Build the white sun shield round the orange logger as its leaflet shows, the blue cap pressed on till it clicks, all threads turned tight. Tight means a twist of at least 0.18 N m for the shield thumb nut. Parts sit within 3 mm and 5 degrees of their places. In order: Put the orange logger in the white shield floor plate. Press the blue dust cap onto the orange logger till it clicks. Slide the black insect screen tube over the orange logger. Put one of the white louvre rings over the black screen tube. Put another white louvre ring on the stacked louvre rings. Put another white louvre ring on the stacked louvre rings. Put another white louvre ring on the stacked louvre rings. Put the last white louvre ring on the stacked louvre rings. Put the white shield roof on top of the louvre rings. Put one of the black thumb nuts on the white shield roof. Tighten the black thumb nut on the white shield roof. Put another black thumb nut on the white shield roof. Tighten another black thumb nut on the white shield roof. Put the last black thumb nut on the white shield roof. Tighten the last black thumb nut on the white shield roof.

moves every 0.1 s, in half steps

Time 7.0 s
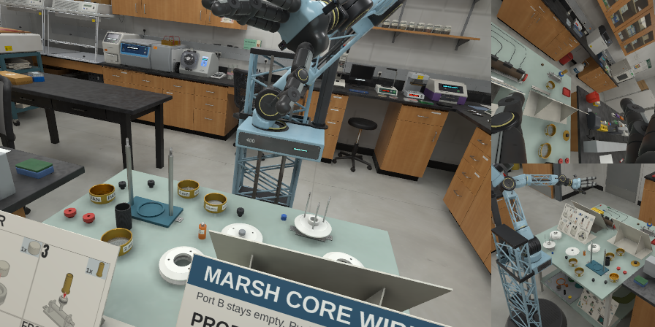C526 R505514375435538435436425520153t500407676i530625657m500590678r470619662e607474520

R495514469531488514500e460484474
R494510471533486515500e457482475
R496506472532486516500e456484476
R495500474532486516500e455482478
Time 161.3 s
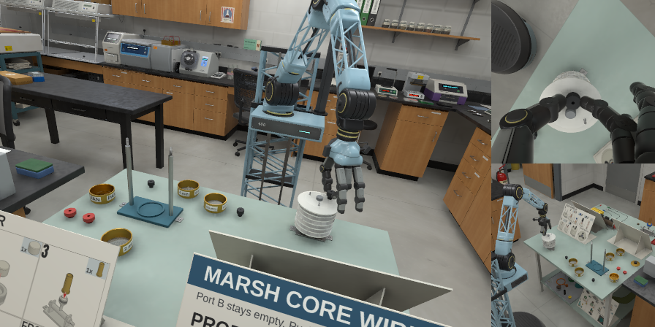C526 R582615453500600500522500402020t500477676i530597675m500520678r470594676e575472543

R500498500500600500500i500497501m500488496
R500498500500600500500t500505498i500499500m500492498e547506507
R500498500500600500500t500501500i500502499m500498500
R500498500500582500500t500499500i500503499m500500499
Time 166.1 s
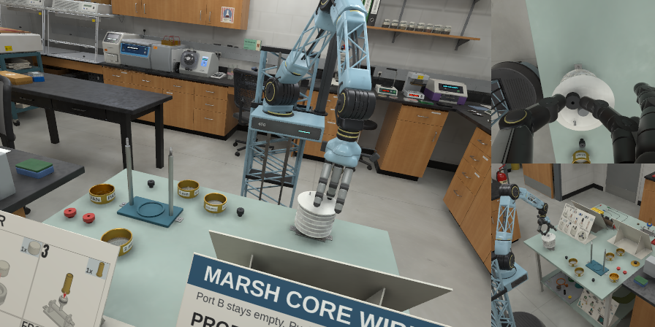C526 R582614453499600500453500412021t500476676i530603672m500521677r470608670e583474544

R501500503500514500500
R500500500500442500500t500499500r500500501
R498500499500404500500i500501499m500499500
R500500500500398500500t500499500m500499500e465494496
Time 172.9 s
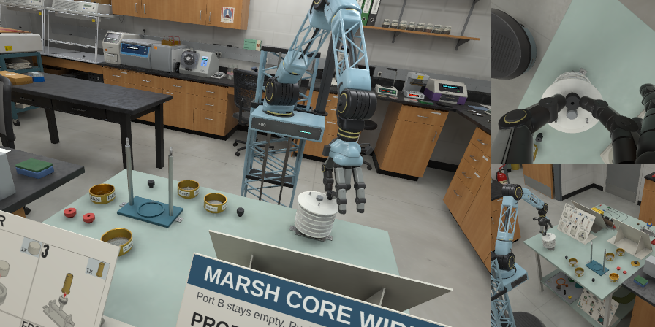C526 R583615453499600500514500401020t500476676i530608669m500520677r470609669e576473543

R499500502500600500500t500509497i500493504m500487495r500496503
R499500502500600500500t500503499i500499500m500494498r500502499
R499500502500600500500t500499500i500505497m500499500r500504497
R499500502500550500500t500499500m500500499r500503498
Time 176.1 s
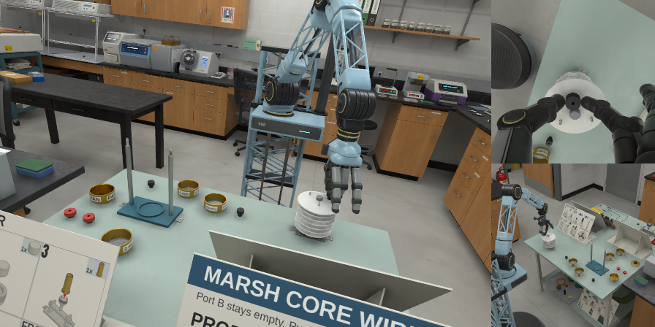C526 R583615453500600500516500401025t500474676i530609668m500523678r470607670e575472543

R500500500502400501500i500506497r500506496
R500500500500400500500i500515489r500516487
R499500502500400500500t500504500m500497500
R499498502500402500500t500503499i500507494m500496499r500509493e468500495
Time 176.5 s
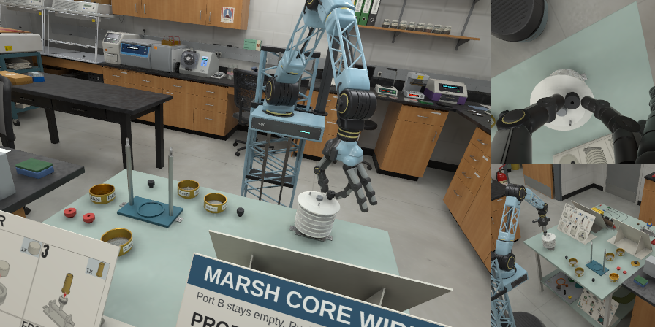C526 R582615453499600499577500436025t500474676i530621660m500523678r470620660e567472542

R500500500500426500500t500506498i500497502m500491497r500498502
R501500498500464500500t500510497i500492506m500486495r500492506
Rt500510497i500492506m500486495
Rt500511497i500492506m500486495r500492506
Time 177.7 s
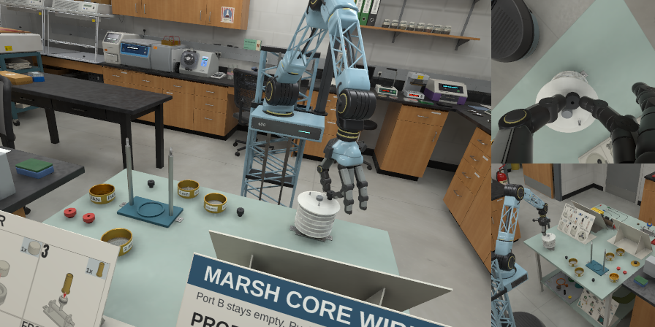C526 R582615453500600500539500408020t500477675i530599674m500519677r470598674e573472542

R500500500497600501500i500495503
R499500502498600499500e544504507
R499500502500600500500t500506498i500499500m500491497
R500500500500598500500t500501500i500502499m500498500r500501500
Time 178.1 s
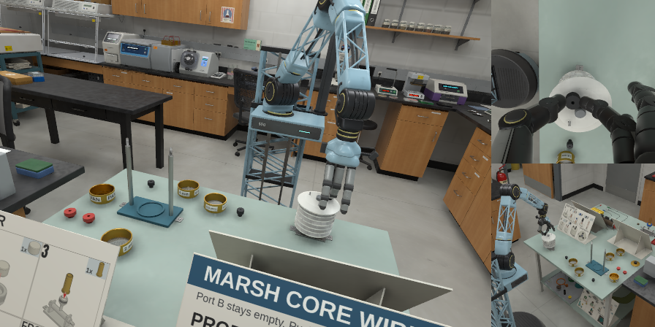C526 R582615453499600500469500405020t500477675i530595676m500520677r470595676e581473544

R502500501500582500500t500499500i500503498m500499500
R501500503500514500500t500499500m500500499
R500500500500442500500t500499500m500500499
R499500502500404500500t500498500m500500499
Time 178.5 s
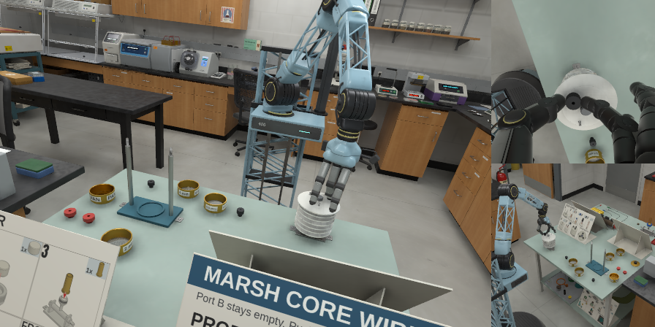C526 R583615453499600500455500411024t500476675i530597675m500522677r470596676e583474544

R499498502500398500500
R502498501500400500500
R500498500500400500500t500501500
R498500499502400501500t500501500m500498500
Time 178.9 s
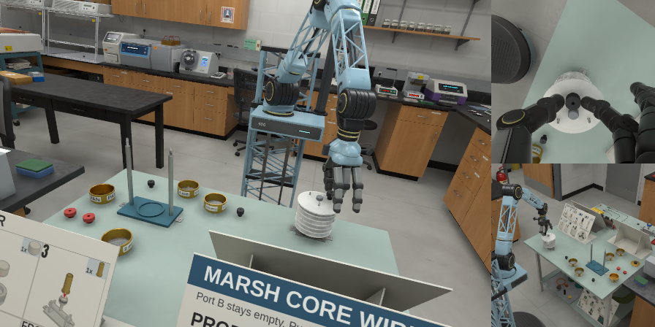C526 R583615453499600499525500403025t500474675i530598674m500523677r470596676e574472543

R500500500502400501500e469500493
R500500500500400500500t500501500i500527482m500500501r500528481
R500500500500400500500
R498500499500418500500t500505499i500518488m500494499r500519487
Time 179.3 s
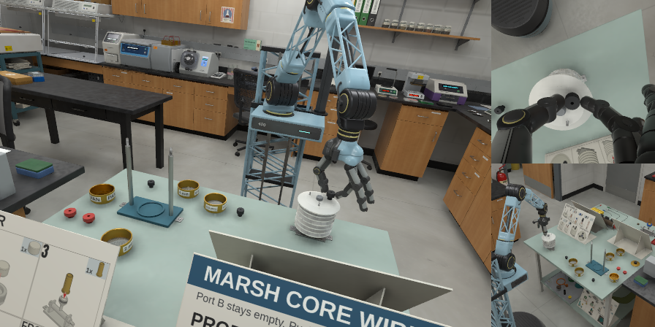C526 R583615453499600499582500443025t500474676i530617663m500522678r470617664e567472542

R500500500500486500500t500509497i500497502m500487495r500498501
R502500501500558500500t500511496m500484494r500492506
R502500501500596500500i500492506r500492506
R500500500500602500500t500511497i500492505m500485495r500492505
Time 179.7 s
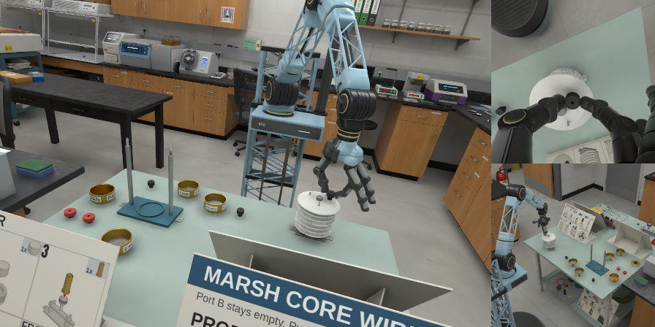C526 R582615453499600500569500428021t500476675i530615664m500520677r470614665e569472542

R500498500498602499500i500492505r500492505
R500500500498602499500i500492505r500492505
R500500500500602500500i500493504r500492505e544504507
R500500500500600500500i500493504r500492505
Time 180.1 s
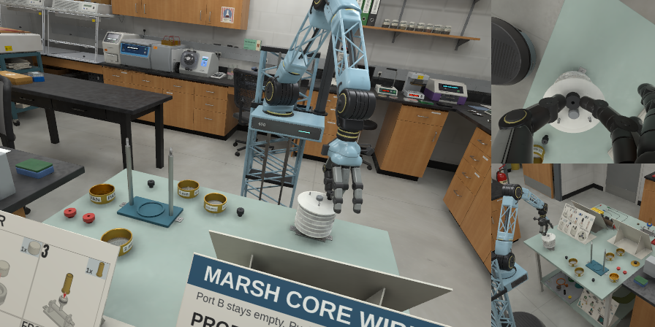C526 R582615453499600500504500400020t500477675i530606670m500520677r470605671e577473543

R500500500500600500500t500506498i500498501m500490497r500497502
R499500502498600499500t500501500i500503498m500498500r500503498
R500500500498582499500t500499500m500500499r500506497
R502500501500512500500t500499500i500504498m500500499
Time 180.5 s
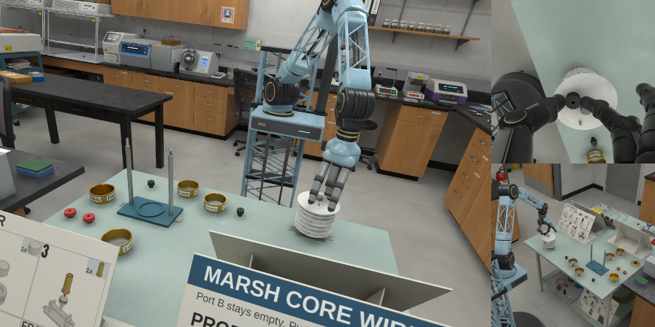C526 R582615453500600500441499419023t500476676i530605670m500522678r470605671e584474544

R500500500502442501500t500499500i500502499m500500499
R497500501502406501500t500498500e468494495
R499498502500400500500
R502500501500398500500
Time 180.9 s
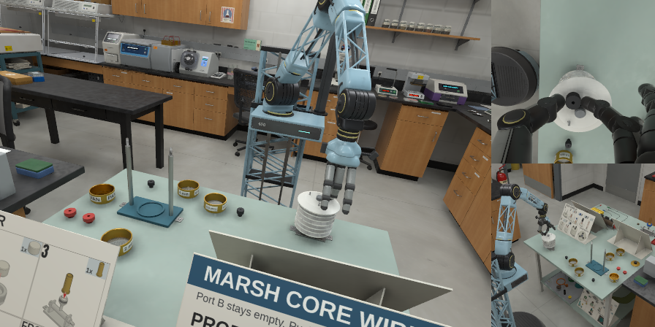C526 R583615453499600500489500401025t500474676i530607669m500523677r470607670e579473543

R500500500500398500500m500500501
R498500499500400500500m500500501
R500498500500400500500i500505497m500501500r500504497
R500498500502400501500t500502500i500517488m500498500r500517487
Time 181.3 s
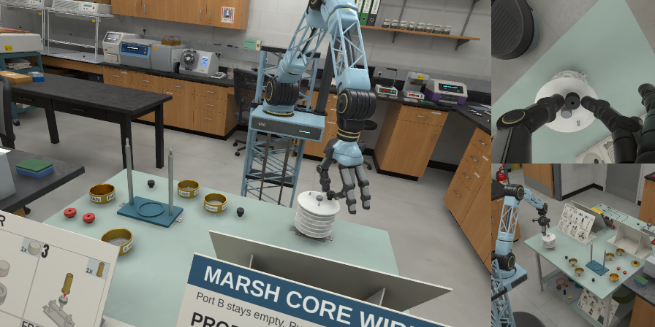C526 R583615453499600499557500418026t500474676i530608669m500523678r470608670e570472542

R500500500502400501500t500501500
R500500500500420500500t500504499i500509494m500493498r500510493e474500494
R500500500500488500500t500508498i500495504m500487496r500495504
R500500500500558500500t500511496m500484493
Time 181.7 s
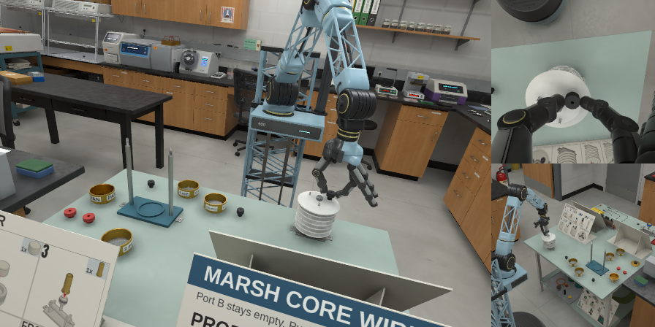C526 R582615453499600500589501454022t500475676i530622660m500520678r470622660e566472541

R500500500500594500500i500492506m500484494r500491507
R499500502498602499500t500511496i500492506m500484494r500495503
R499500502498602499500i500492505r500498501
R499500502498600499500i500492505r500499500
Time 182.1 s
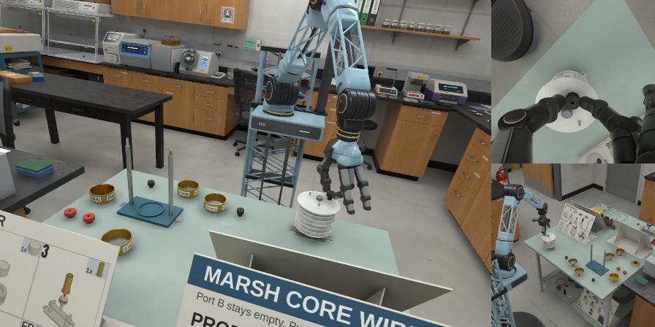C526 R582615453499600500539500408020t500476675i530611668m500520677r470606671e573472542

R499500502500600500500i500492505
R499498502500600500500i500492505e544506507
R500500500500600500500t500506499i500496502m500490497r500504498
R501500503500600500500t500501500i500503498m500498500r500502499
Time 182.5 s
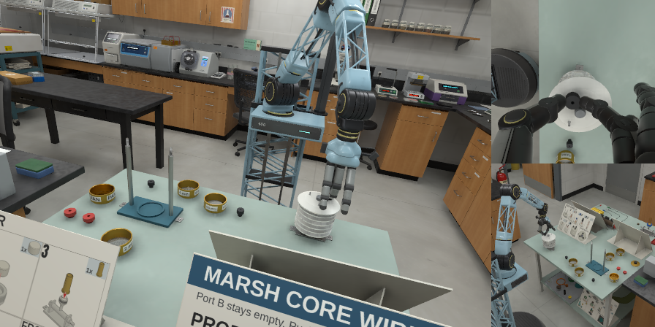C526 R582615453499600500470500405020t500477675i530602673m500520677r470603674e581473544

R499498502500582500500t500499500i500506496m500500499
R501500503500514500500i500505497m500500499
R500500500500442500500t500498499m500500499
R500500500500404500500t500498500
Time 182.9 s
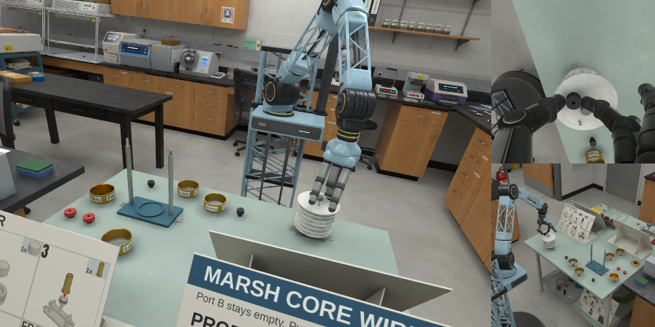C526 R582615453499600500455500411024t500476675i530607669m500523678r470604673e583474544

R500498500500398500500i500503499m500500499r500502499
R500498500500400500500m500501500e465496496
R498498499500400500500t500501500i500501499
R500500500500400500500m500500501
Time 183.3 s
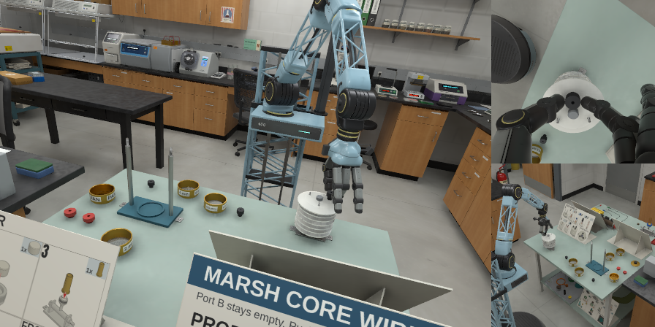C526 R583615453499600500525500403026t500474675i530610668m500523677r470605672e575473543

R500500500502400501500i500502498r500504497
R499500502502400501500t500498501i500516488m500499501r500520485
R500500500500400500500t500499501i500515489m500499500
R500500500500418500500t500503499i500508494m500494498r500515488
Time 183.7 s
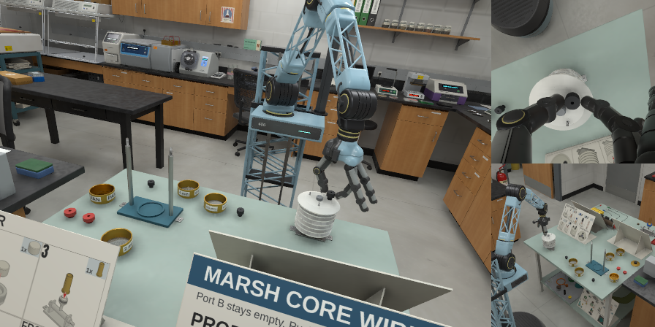C526 R583615453499600500582501443026t500473676i530622660m500523678r470617664e567472542

R498500499500488500500t500508497i500497502m500488495r500503497
R500500500500558500500t500512496i500492506m500483494r500495504
R500500500500596500500i500492506r500493505
R500500500500602500500i500492506m500486495r500495504e544500507
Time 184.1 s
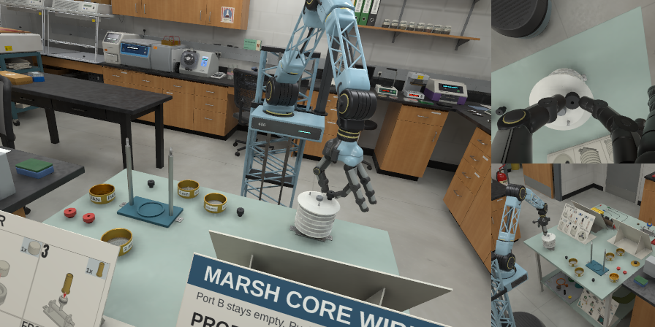C526 R582615453499600500569501428020t500476675i530616664m500519677r470613667e569472542

R500500500498600499500i500492505r500497502
R499500502498600499500i500492505r500499500
R499500502498600499500i500492505r500499501
R499500502500600500500i500492505m500485495r500496502
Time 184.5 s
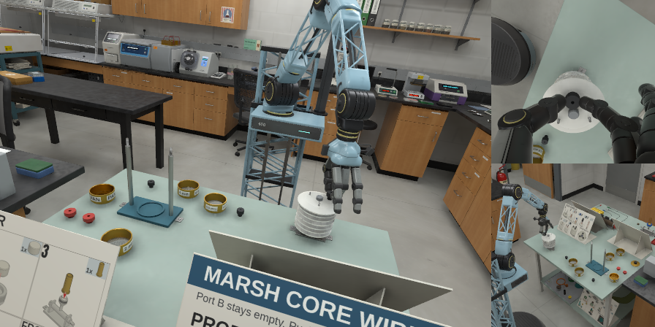C526 R582615453500600499504500400020t500477675i530607670m500519677r470608670e577473543

R501500503500600500500t500506498i500497502m500491497r500497502
R500500500500600500500t500501500i500503498m500498500r500500499
R500500500500590500500t500499500i500505497m500500499r500503498e543508506
R500500500500556500500t500499500m500500499
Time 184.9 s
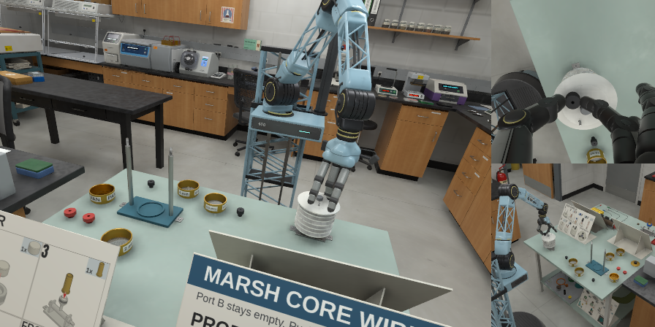C526 R582615453499600500440500420022t500476675i530606670m500521677r470607670e585474544

Rt500499500
R499500502500502500500i500501499m500499500
hold
hold
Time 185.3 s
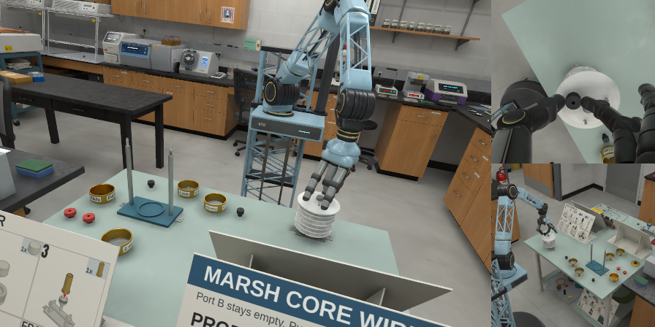C526 R583615453499600500433500426024t500475675i530608669m500523677r470609669e586474544

hold
R500500500500460500500t500501500
R500500500500422500500m500498500
R500500500500402500500m500497499
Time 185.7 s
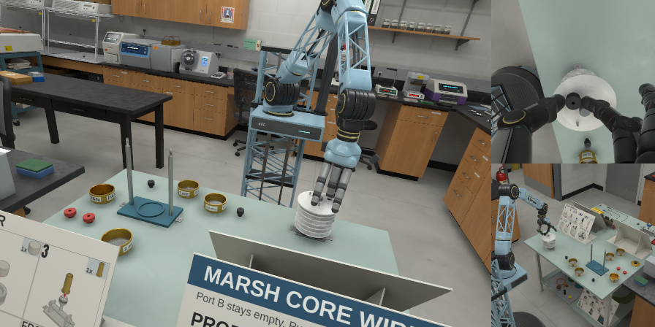C526 R582615453499600500462500408024t500476675i530608669m500522678r470609669e583474544

R500498500500400500500
R500498500500400500500
R497498501500400500500m500497499
R499500502502400501500
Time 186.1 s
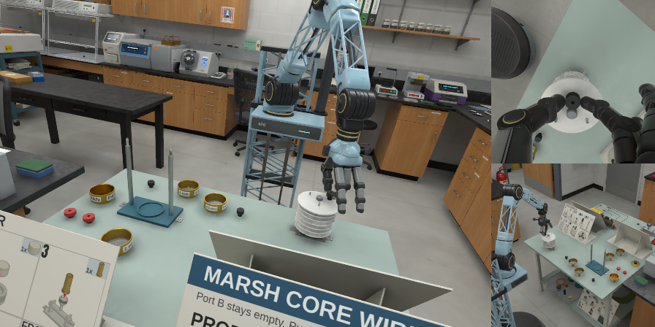C526 R582615453499600499532500405023t500475675i530608669m500522677r470609669e574472543

R502500501502400501500t500501499e469498493
R502500501502400501500t500501500i500516488r500515488
R500500500500400500500t500506499i500511493m500492498r500510492
R498500499500414500500t500510497i500501500m500486496r500500499
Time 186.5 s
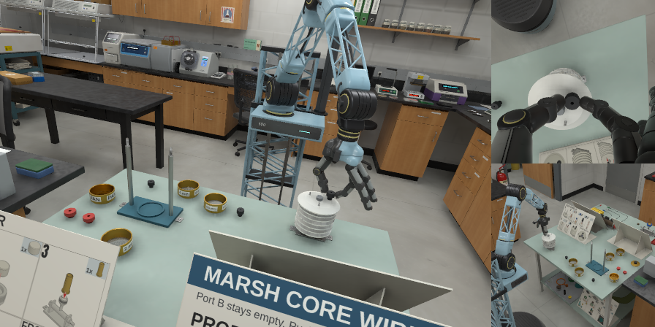C526 R583615453499600500586501449021t500476675i530620661m500520677r470618662e567472542

R498500499501480498500t500511496i500492506m500486495r500492506
R501500498501552498500t500511496m500486495r500492505
R501500498500592500500i500492505m500486495r500492505
R498500499500602500500t500511497i500492505r500492505
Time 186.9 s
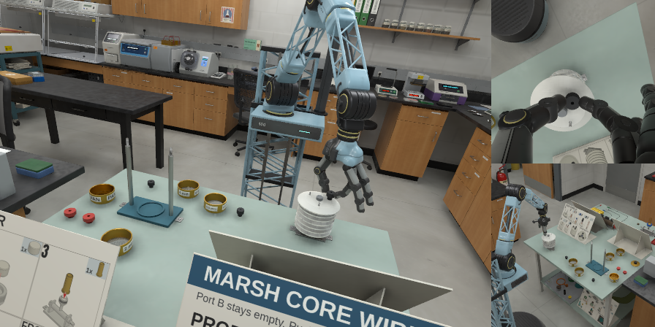C526 R583615453499600500564500423020t500477675i530609669m500519677r470608669e568472542

R498500499498602499500i500492505r500493504
R498500499498602499500i500492505r500493504e546502508
R499500502499600502500i500492504m500485495r500492504
R500500500500600500500
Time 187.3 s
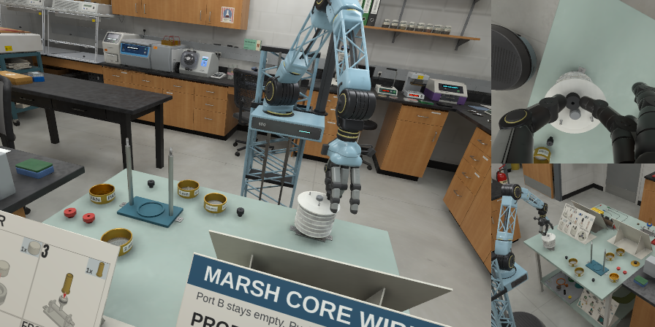C526 R583615453499600500498500400019t500477675i530599675m500520677r470599674e577473543

R499500502500600500500t500506498i500499501m500490497r500497501
R499500502500600500500t500501499i500503499m500497499r500503499
R499500502500586500500t500499500i500504498m500500499r500505498
R499500502500520500500t500499500r500504498
